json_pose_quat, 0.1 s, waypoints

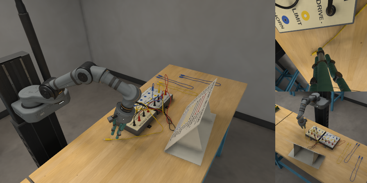R 567 155 54, -30 -20 -93, 78 50 -36, 24. Base. Camera 1137 -337 832, -52 64 -56, 80 60 -5
{"arm": {"position": [0.567, 0.155, 0.054], "rotation": [0.087, -0.470, -0.863, 0.163], "gripper": 0.024}, "base": [0.000, 0.000, 0.000]}

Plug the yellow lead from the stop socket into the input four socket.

{"arm": {"position": [0.561, 0.150, 0.051], "rotation": [0.081, -0.472, -0.864, 0.155]}}
